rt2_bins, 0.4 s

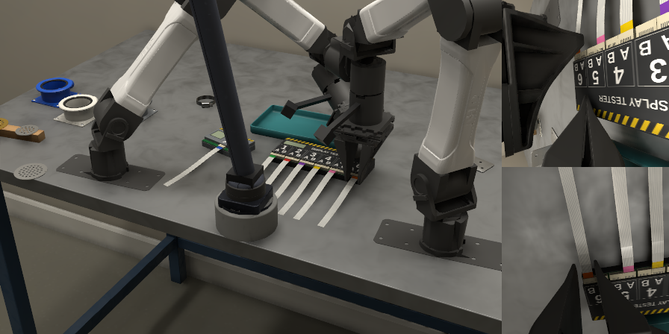R 165 -129 25, -1 -2 -100, 11 99 -2, 20. L 240 -110 27, -52 -69 -51, 30 40 -86, 0. Camera -841 -388 647, 79 35 -50, 40 -92 -2

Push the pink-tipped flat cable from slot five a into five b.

0 128 128 132 129 122 127 187 128 128 128 128 128 128 255
